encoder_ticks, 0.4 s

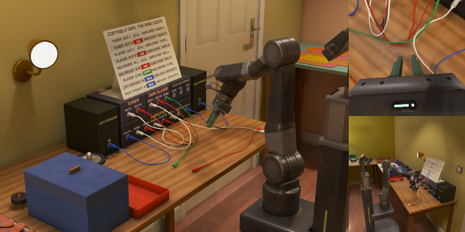R joints 19 13 96 29 59 -71, 467 -100 867, 37 31 -88, 65 -76 0, 21. Torso joints 242. Base. Camera -775 1728 1738, 58 -74 -35, -79 -62 -1
2259,2192,3136,2375,2721,1236,21,242,0,0,2048

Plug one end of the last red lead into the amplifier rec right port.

2148,2118,3218,2395,2755,1148,21,242,0,0,2048
